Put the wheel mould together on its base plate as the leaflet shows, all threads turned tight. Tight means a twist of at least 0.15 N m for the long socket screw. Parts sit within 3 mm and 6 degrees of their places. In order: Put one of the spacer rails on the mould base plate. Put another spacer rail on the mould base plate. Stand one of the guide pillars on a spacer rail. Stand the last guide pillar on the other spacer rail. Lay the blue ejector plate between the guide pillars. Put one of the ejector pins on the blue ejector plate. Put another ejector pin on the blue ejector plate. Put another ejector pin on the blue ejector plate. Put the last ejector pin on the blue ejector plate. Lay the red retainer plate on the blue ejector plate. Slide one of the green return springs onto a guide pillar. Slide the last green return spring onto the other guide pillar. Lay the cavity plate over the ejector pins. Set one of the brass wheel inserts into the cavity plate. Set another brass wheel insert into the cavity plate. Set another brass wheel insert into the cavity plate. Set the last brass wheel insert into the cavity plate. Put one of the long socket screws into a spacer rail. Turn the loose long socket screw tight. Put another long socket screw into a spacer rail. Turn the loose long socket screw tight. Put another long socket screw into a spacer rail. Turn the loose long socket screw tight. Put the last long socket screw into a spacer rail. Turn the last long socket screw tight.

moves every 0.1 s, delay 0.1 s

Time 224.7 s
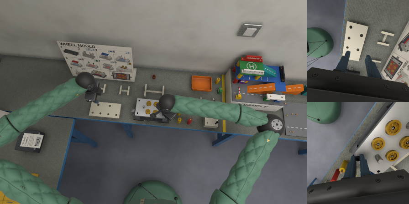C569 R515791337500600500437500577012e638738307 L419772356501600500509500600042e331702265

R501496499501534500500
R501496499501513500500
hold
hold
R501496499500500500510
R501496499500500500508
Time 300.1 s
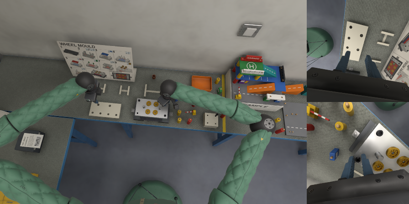C569 R517791357500600500435500424020e634748310 L419772356501600500509500600042e331702265

R501499499500442500500
R501498499500443500500
R501498499500443500500e497504502
R501499499500442500500
R501498499500442500500
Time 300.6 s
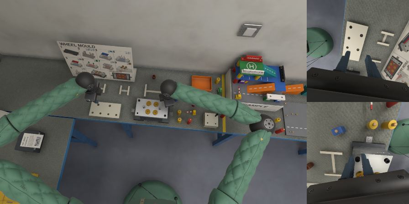C569 R517791357500600500533500406020e634749311 L419772356501600500509500600042e331702265

R501499499500443500500e497505502
R501499499500442500500
R501498499500442500500
R501498499500442500500e498503501
R500498499500443501500
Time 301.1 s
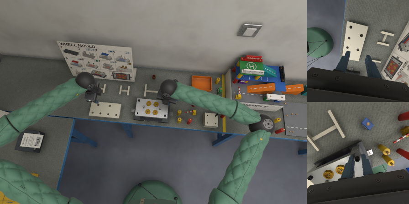C569 R518791357501600500598499481020e634750311 L419772356501600500509500600042e331702265

R500498499500444501500
R501499499500444500500e498504502
R501498500500445500500
R501498499500465500500
hold
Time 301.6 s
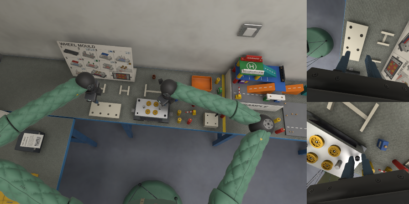C569 R517791357500600500571500571020e634750311 L419773356501600500509500600042e331702265

hold
hold
R501498499500500500480
hold
hold
hold
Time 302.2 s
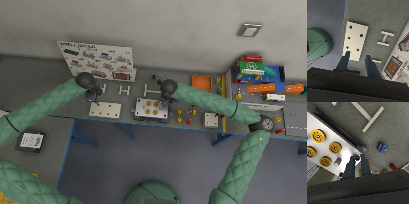C569 R517790357500600500567500574013e634751311 L419772356501600500509500600042e331702265

R501499500
hold
R501499500500513500500
R501499500501535500500e498500502
R501499500501551500500
R501498500501558500500
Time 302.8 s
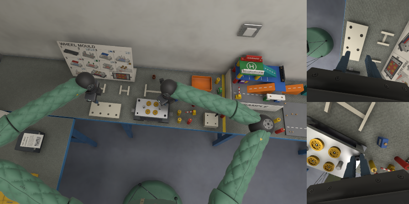C569 R517790357500600500587500550012e634750311 L419772356501600500509500600042e331702265

R502498500500559500500e499500503
R502498500500558500500
R502498500501558500500
R502498500501559499500e497500502
R502498500500560499500
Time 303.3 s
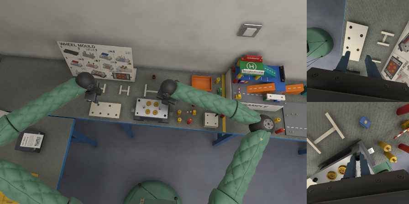C569 R517790357499600500587501450012e634750311 L418773356501600500509500600042e331702265

R503498500500558500500e498497501
R503498500500558500500
R503497499500559499500
R503497499500559499500e497498502
R503497499500558499500
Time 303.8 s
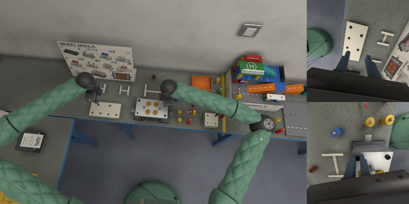C569 R517790357500600500502500400012e634749310 L418773356501600500509500600042e331702265

R503497499500559499500
R502497499500558499500e497498502
R502497499500559500500
R502497499500559500500
R502497498500558500500
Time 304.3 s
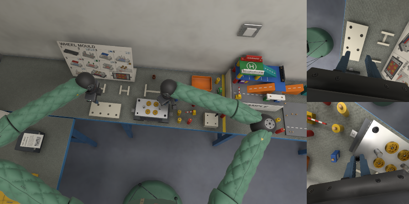C569 R517790357499600500414500448012e634747310 L419773356501600500509500600042e331703265

R502497498500558499500e498499502
R502497498500557499500
R502497498500559500500e496495502
R502497498500559500500
R502497498500558500500
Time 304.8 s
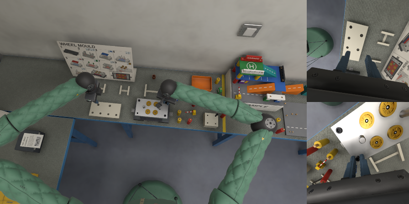C569 R517791357500600500412500547012e634745310 L419773356501600500509500600042e331701265

R502497499500559500500
R502497499500558500500e497497502
R502497499500546500500
R502497499500525500500
hold
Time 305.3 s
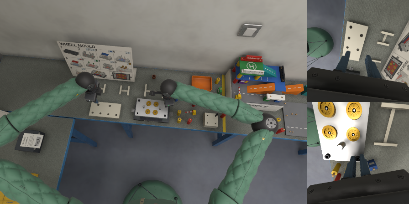C569 R517791357500600500484500599012e634744310 L419772356501600500509500600042e331701265

hold
hold
R502497499500500500510
R502497499500500500508
hold
hold
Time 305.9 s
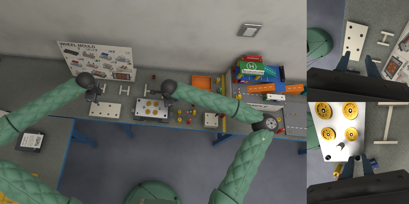C569 R518790357500600500487500599022e635744310 L419772356501600500509500600042e331702265

R500499499500488500500
R500499499500466500500
R501499499500449500500e496506503
R501499499500443500500
R501498499500442500500e498505502
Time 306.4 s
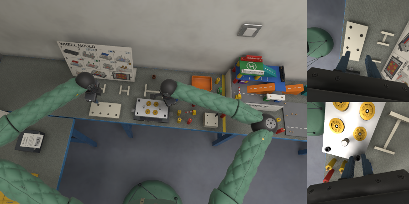C569 R517790357500600500448500585020e634745310 L419773356501600500509500600042e331702265

R501499498500442500500
R501499499500443500500e497503502
R501500499500443500500
R501498499500442500500
R501498499500442500500e498506502
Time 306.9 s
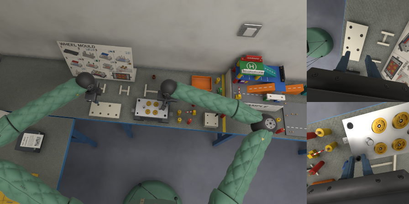C569 R517790357500600500400500498020e634746310 L419773356501600500509500600042e331702265

R501499499500442500500
R501499499500442500500e497503502
R500499499500441500500
R500498500500442500500
R500498499500443500500e498504502
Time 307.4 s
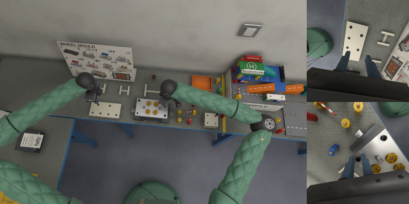C569 R518791357500600500451500413020e634748310 L419773356501600500509500600042e331703265

R502499498500443500500
R502499499500443500500
R501500499500441500500e497505502
R500499499500443500500
R501498499500442500500
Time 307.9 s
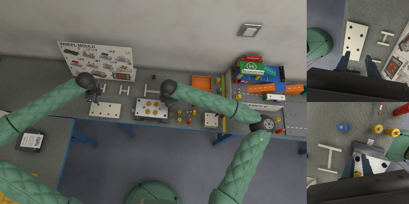C569 R517791357500600500550500414020e634749311 L419773356501600500509500600042e331702265

R501498499500442500500e497504502
R501499499500442501500
R501499499500442501500
R501500499500442500500e497505502
R500498499500442500500
